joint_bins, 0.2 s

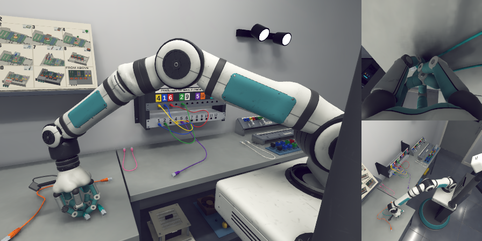R joints -53 60 65 6 68 112, 416 520 870, -21 -11 -97, 47 -88 0, 7, tips 0 -1 141, -14 4 115, 6 13 140, -9 17 142, 20 7 90. Torso joints 703. Base. Camera -144 447 1308, 87 -40 -27, -41 -91 2

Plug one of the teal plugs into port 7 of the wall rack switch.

128 127 125 128 132 128 0 128 128 128 128 128 128 128 128 128 128 128 128 128 128 128 128 128 128 128
